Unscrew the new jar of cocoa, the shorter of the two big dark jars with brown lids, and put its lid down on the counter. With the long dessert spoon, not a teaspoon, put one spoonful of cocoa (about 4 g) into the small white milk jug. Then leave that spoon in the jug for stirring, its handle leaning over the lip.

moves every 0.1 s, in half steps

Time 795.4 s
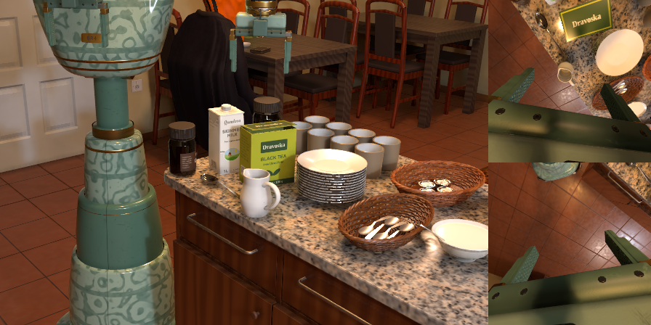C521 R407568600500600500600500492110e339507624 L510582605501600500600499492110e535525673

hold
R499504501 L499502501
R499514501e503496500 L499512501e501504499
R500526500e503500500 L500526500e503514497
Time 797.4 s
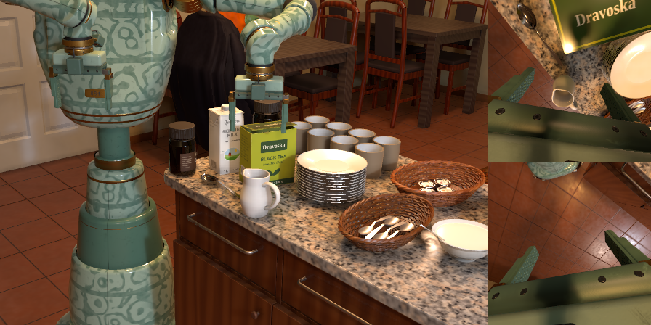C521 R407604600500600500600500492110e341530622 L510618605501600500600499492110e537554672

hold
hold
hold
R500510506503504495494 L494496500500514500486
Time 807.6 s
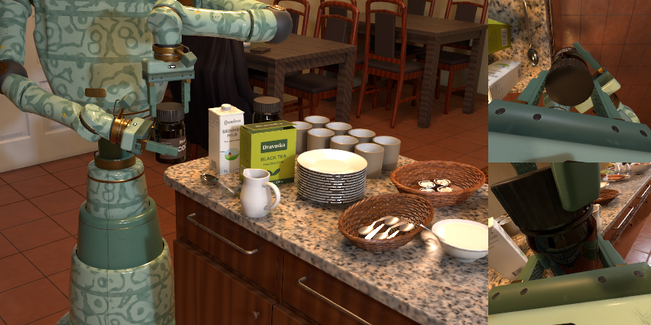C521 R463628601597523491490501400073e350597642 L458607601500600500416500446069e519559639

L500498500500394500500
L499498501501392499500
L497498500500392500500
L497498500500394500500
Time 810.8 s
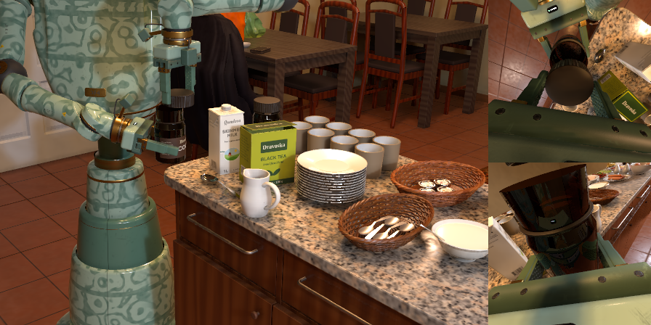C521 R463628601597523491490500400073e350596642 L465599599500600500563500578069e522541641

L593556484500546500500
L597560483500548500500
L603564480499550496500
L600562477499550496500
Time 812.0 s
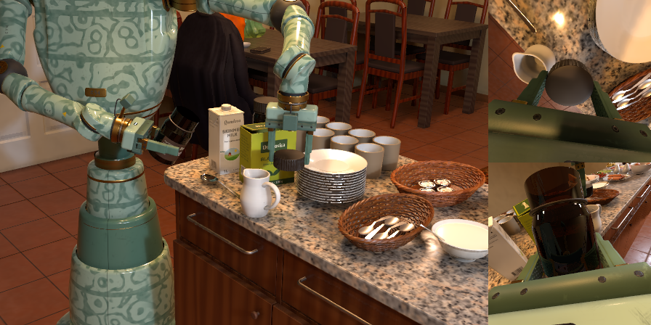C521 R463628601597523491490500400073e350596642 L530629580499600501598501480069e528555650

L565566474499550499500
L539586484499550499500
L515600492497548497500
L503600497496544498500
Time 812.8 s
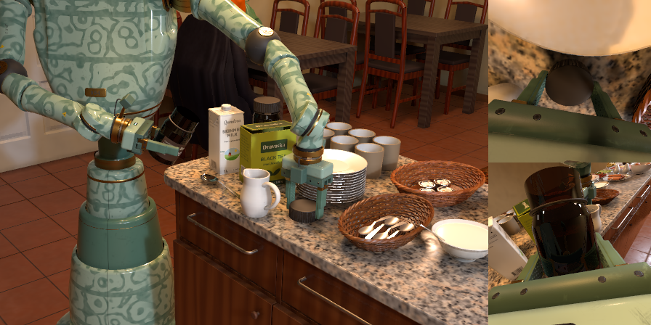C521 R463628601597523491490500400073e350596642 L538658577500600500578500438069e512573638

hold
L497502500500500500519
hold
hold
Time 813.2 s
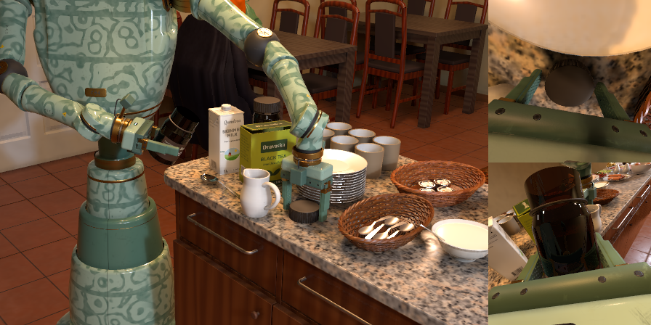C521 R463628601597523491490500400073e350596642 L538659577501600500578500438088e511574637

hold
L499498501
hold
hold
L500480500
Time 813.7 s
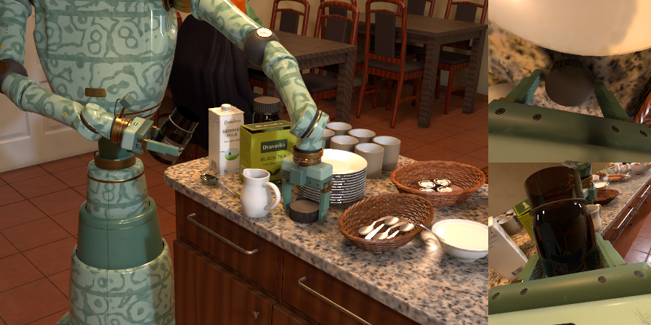C521 R463628601597523491490500400073e350596642 L537659577500600500578500438088e511574637

L499458501500502500460e533466516
L490432506500508500460
L477418513501518501461
L453418523503538503500
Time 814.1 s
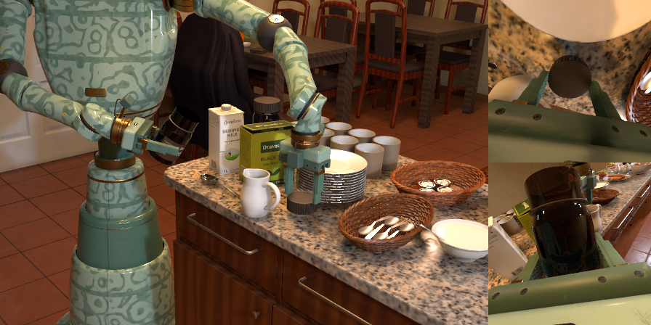C521 R463628601597523491491500400073e350596642 L535647578501600500574500433068e521565643

L430426533504556504500
L416434541505568503500
L411436542507574505500
L408440542507574507500
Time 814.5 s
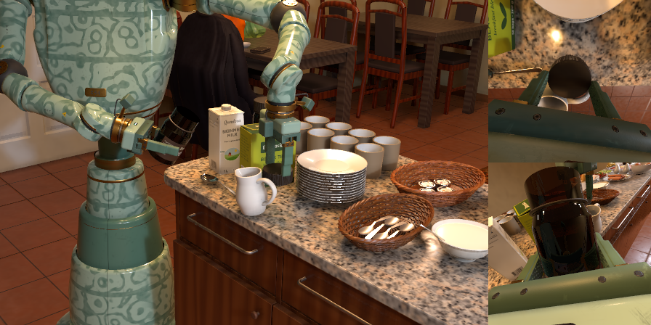C521 R463628601597523491491500400073e350596642 L519632585500600503537503407068e529557652

L408444542507574507500
L414464545505576506500
L421492547504576507500
L431534548505574509500
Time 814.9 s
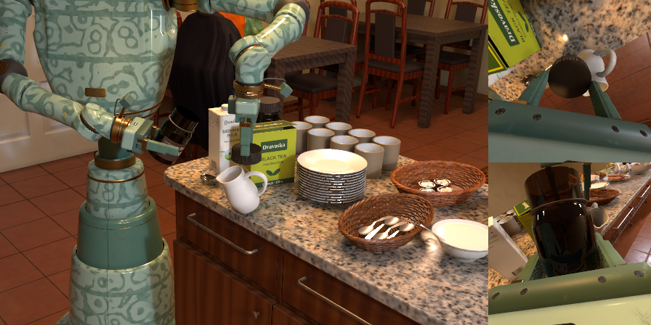C521 R463628601597523491490500400073e350596642 L502625594499600507483506402068e531555655

L440566550504574510500e496520498
L458584546504572510500
L475586538502568509500
L490570525501552507500
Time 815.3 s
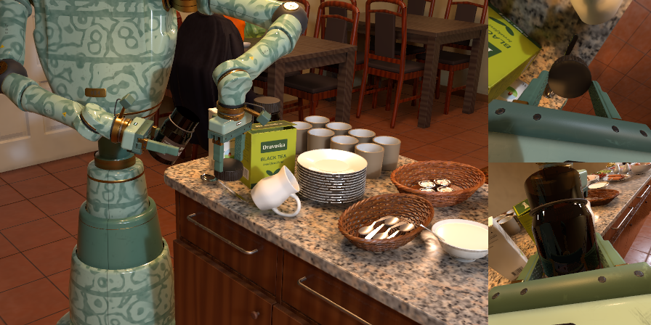C521 R463628601597523491490500400073e350596642 L492641603497599512436507424068e529561654

L502548514500534506500
L504524507500518503500
hold
hold
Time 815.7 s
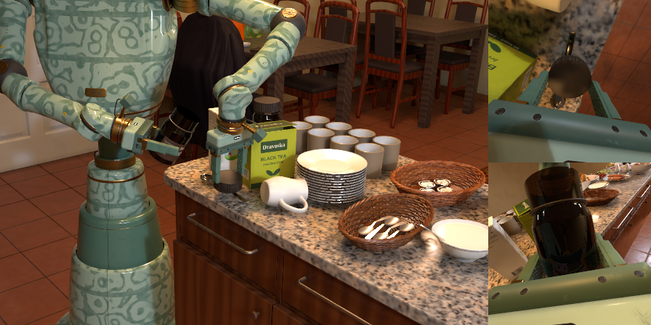C521 R463628601597523491490500400073e350596642 L493648605497599513424506435068e528563654

hold
hold
hold
R490496504 L500486500
R477494510500502500500 L500470500
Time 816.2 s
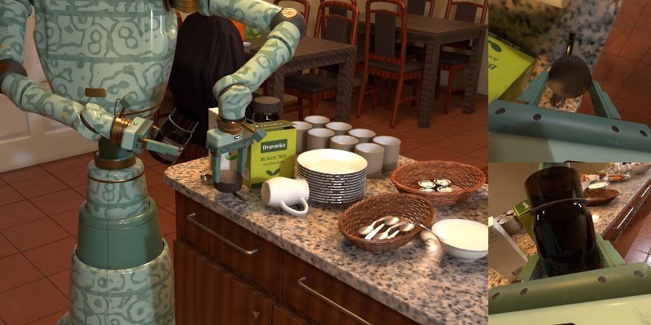C521 R463628601597523491490500400073e349596642 L493647605497599512424506435068e529563655

R458492516500506500500 L497446500500492500500
R445488522500508500500 L496424498499484499500
R438488526500508500500 L496408498500476497500
R436488528500508500500 L496400498502468496500
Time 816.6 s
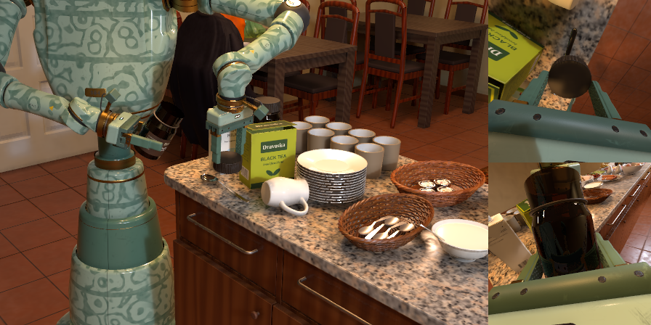C521 R452626605596524485485500401073e335594640 L492633604496599511431505427068e531557657

R435488526501508499500 L497396497500462494500
R435486526501508499500 L497396497500462494500
R435486526500508500500 L504406504500462494500
R441488524500508500500 L516420512502462496500
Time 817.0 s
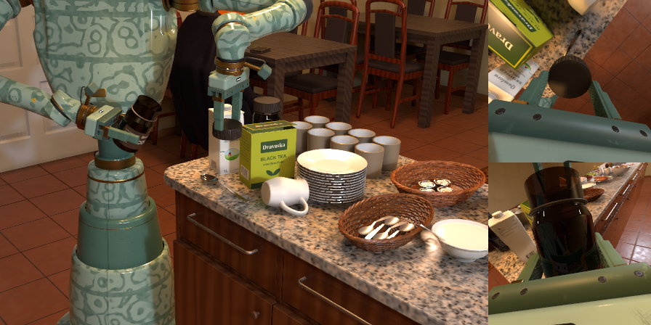C521 R438624611595523479478501402073e319587638 L492611604497600509454507412068e533551659

R455492519 L539448529502460496500
R471494513500502500500 L561474547500460497500
R487496506 L576490558499460496500
L583496563499462496500
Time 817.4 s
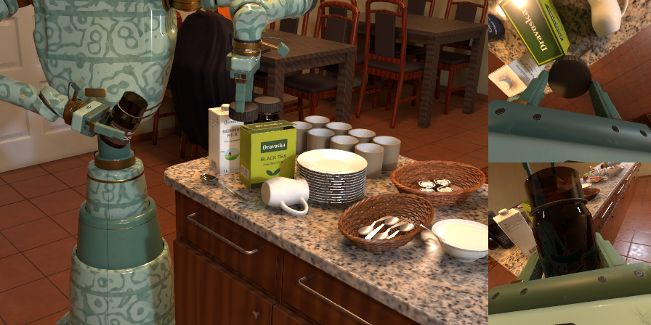C521 R431623613594523477476501403073e313585639 L503604613497600508481507402068e538546673

L583498563499462496500
L581500564500462497500
L581500564500462497500e501484585
L581500564499462496500e495488582
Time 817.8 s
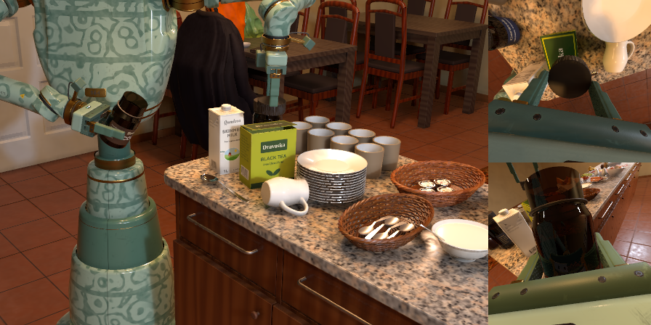C521 R431623613594523477476501403073e313585639 L521604626498600506509506401068e539541692

L583498563499462496500e491488577
L583500563499460496500e487486573
Re500502503 L580502563499460496500e486488566
L573510558500462497500e487492552
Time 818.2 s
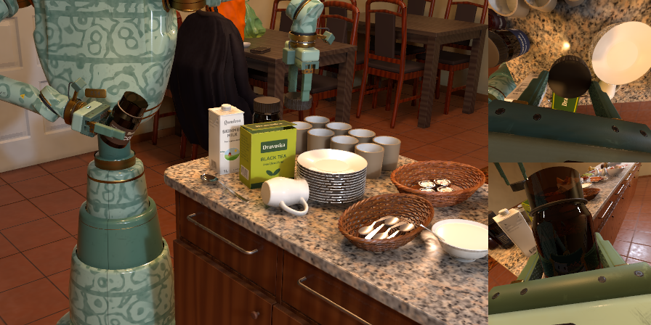C521 R431623613594523477476501403073e313585639 L538605639498600504538505407068e537538708

L557530543499462499500e491498532
L537558526497462497500e496508514
L516582512499462496500e501512499
L503594503497462497500e505516485
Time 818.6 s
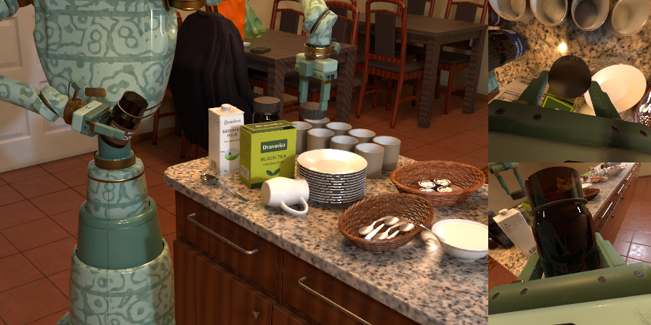C521 R431623613594523476476501403073e313585639 L547616646499600503562503422068e536539712

L500600500497462497500e509518471
L499602499497462497500e511518464
L499602499497462497500e511520455
L497598500496464498500
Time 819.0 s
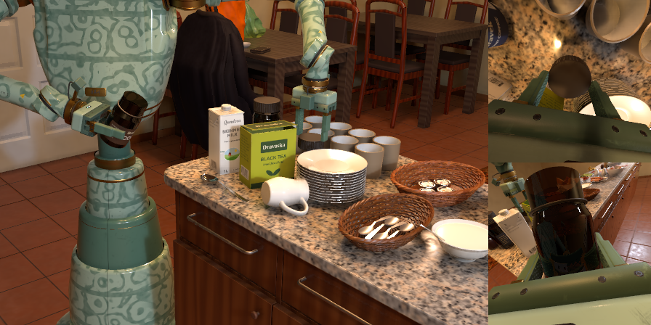C521 R431622613594523476476501403073e313585639 L547638646500600502582501442068e538543704

L499584501496470498500
L499566501497478500500
R499498501 L499544499499488499500
L499526499
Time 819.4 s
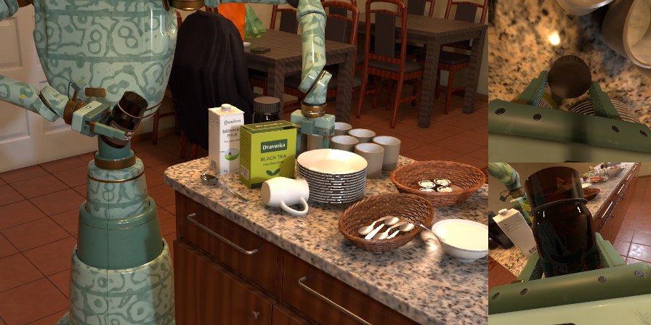C521 R431623613594524476476501403073e313585639 L547653646500600500590500457068e539546695

L499514501500500500500
L499508501
hold
L499506501500500500519
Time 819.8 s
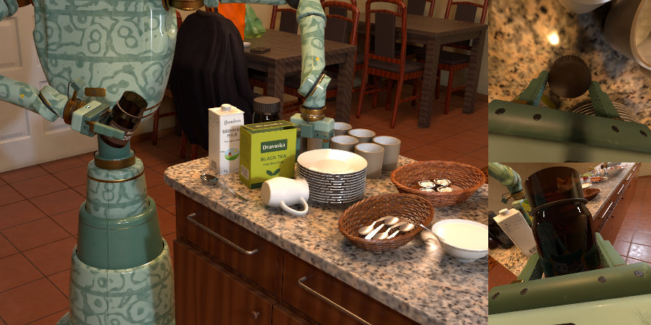C521 R431623613594523477476501403073e313585639 L547654646501600500590500457068e539546694

hold
hold
hold
hold
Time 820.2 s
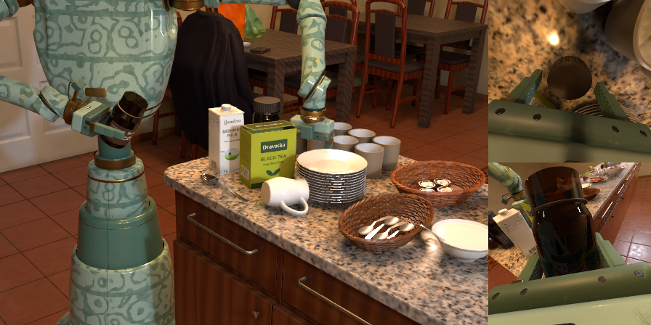C521 R431623613594524477476501403073e313585639 L547655646501600500590500457087e539546693

hold
hold
L500484500
L500464500
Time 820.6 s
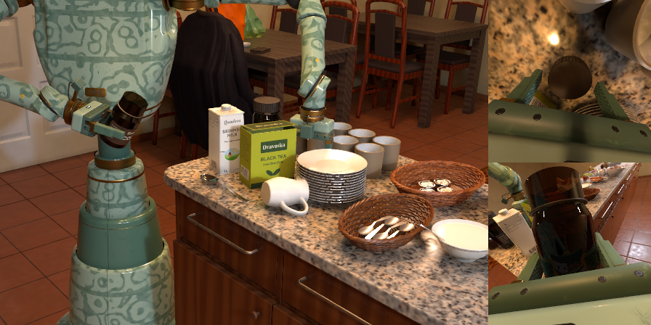C521 R431623613594524477476501403073e313585639 L547654646500600500590500457087e539546694

L500438500
L499418501e493486555
L500404500e489486560
L500400500
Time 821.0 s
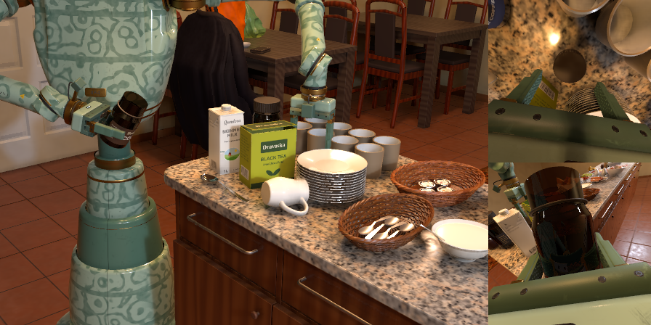C521 R431623613594523477476501403073e313585639 L547638646501600500590499457087e538543705

L500400500
L500404497501500501514
L495416483498506504500
L492432461497512505500e502500496
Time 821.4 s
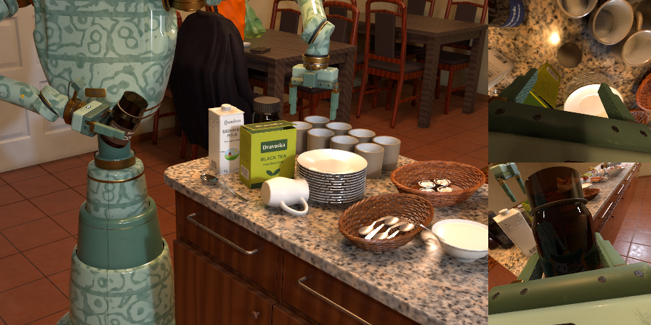C521 R431623613594523477476501403073e313585639 L547618644500600499590500455101e536538712

L487456431491522508500
L481476404488530511500
L478488391485534510500
L477492390484536509500
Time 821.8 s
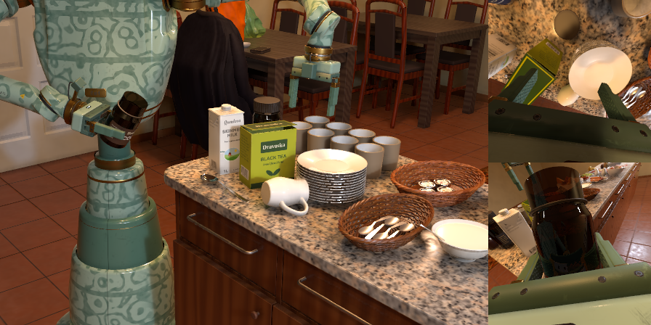C521 R431623613594524476476501403073e313585639 L543612626492599492579502439101e539541701

L475502397482536510500
L473520406481536509500
L468548422480534507500
L465572437478534506500
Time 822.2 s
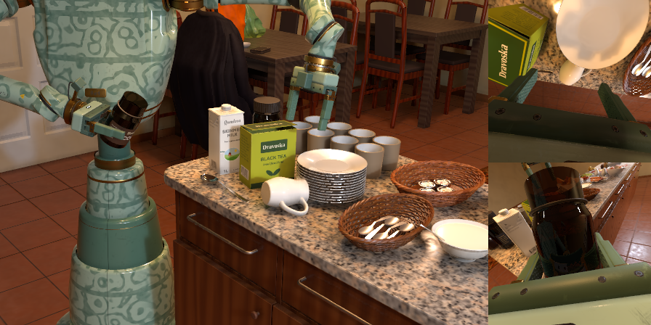C521 R431623613594524476476501403073e313585639 L537616606482597483560498420101e539545685

L465584448478534506500
L466582456478530506500
L474564465481522503500
L483542478487516501500
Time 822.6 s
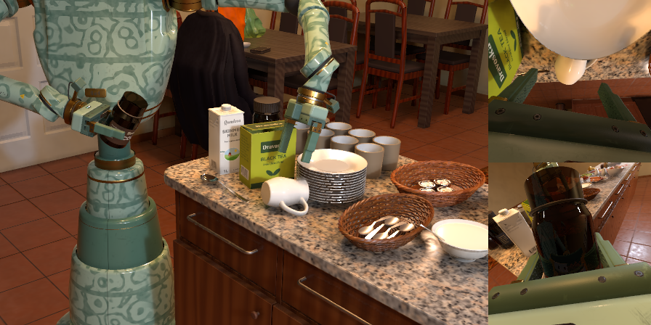C521 R431623613594524476476501403073e313585639 L531632596473593475542488410101e538549674

L492522491
L497508500497502500500
hold
hold
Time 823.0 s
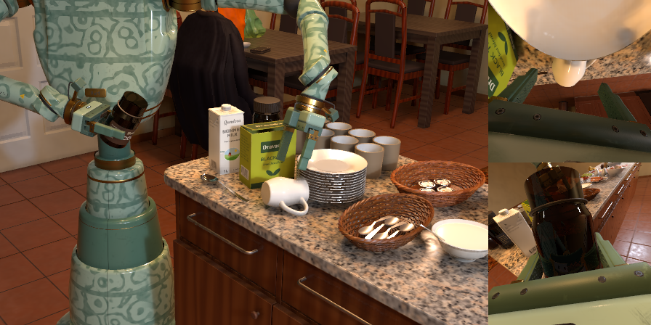C521 R431623613594523477476501403073e313585639 L529635595472592473539485409101e537550672

hold
L500498500
L497504500
L493516495
L488532492
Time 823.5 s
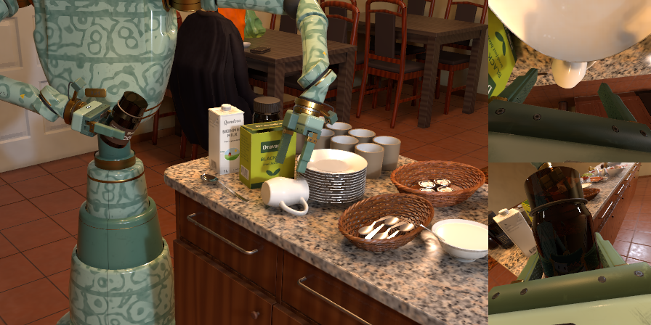C521 R431623613594524476476501403073e313585639 L529638594472592473539485409101e537550671

L482546489
L481552488e488514462
L484552488
L487544488
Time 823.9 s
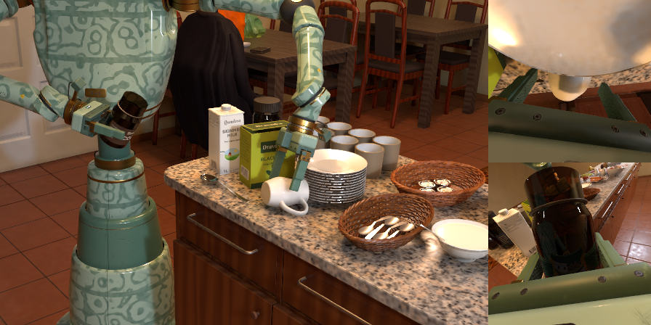C521 R431623613594524476476501403073e313585639 L525649591472592474539486409101e535553664

L488540492
L491526492
L496512496
L499504499500500500495
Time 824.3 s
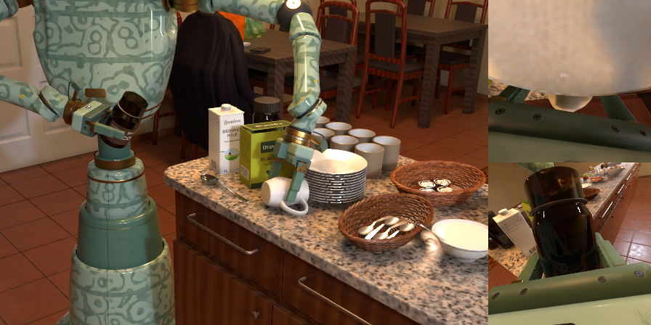C521 R431623613594523477476501403073e313585639 L523654590472592474539485409098e533557660

hold
L500498500499500499495
hold
L500498503500500500495
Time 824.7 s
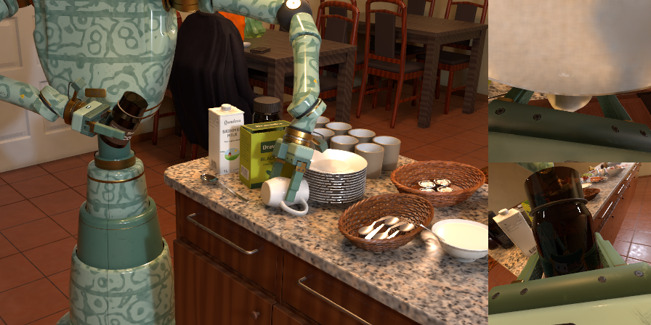C521 R431623613594523477476501403073e313585639 L523653590473592473539485409086e533557660

hold
L500500500500500500495
hold
L500498500500500500495
